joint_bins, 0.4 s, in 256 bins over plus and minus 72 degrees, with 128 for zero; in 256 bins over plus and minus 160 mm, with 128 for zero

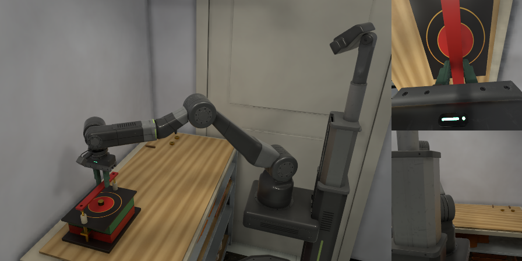R joints -34 59 33 0 89 -56, 677 340 191, 0 0 -100, 100 0 0, 25. Torso joints 447. Base. Camera 23 1191 896, 29 -86 -43, -95 -32 0

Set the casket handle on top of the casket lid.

128 128 131 128 125 128 0 128 128 128 128
